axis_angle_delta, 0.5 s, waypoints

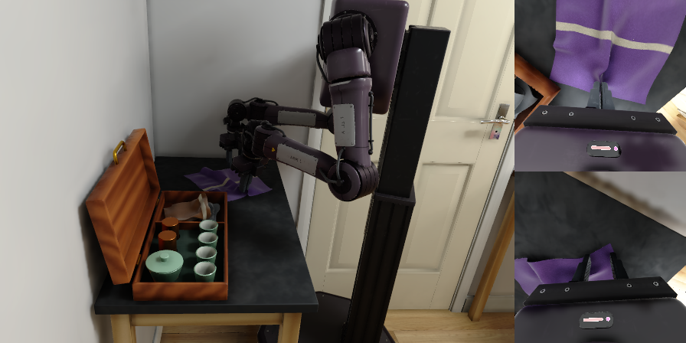R 443 -130 14, 0 0 -100, -64 -77 0, 36. L 339 62 30, 21 -12 -97, -50 -87 0, 3. Base. Camera -9 1132 600, 25 -87 -41, -95 -30 6

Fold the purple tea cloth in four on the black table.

right position: -1.6 -0.8 -0.2; rotation: -0.78 -0.22 -0.59 0.8; gripper: 3.6
left position: 0.0 0.0 0.0; gripper: 0.4
base: 0.0 0.0 0.0
